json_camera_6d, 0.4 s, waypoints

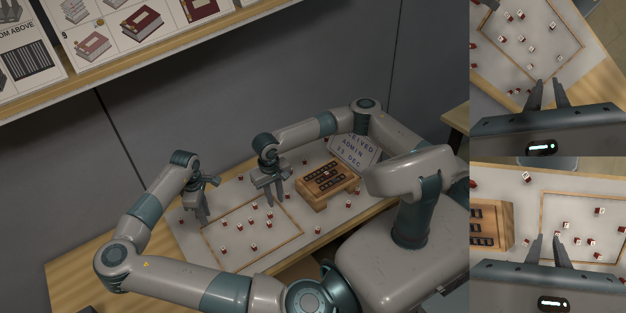R 143 155 1355, 18 71 68, -89 41 -19, 27. L -99 202 1282, 17 70 69, -13 71 -69, 26. Base. Camera 1968, -17 -71 -69
{"right": {"position": [0.143, 0.155, 1.355], "rotation": [0.409, 0.570, -0.713, -0.894, 0.406, -0.188], "gripper": 0.027}, "left": {"position": [-0.099, 0.202, 1.282], "rotation": [0.977, -0.032, -0.212, -0.128, 0.709, -0.693], "gripper": 0.026}, "base": [0.000, 0.000, 0.000]}

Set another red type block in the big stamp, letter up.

{"right": {"position": [0.120, 0.179, 1.359], "rotation": [0.407, 0.579, -0.707, -0.897, 0.399, -0.190], "gripper": 0.027}, "left": {"position": [-0.098, 0.202, 1.282], "rotation": [0.977, -0.030, -0.212, -0.129, 0.709, -0.693], "gripper": 0.026}, "base": [0.000, 0.000, 0.000]}
